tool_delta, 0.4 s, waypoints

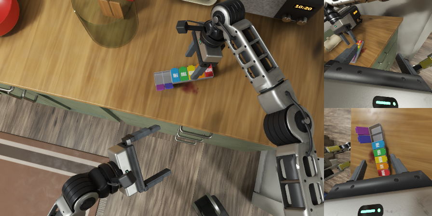R 78 814 267, -32 91 -28, -16 24 96, 68. L -14 718 15, 79 45 42, 22 43 -88, 110. Camera 1808, -1 99 17, 100 1 0

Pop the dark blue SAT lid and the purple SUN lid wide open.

R498470442501500499542 L500500500
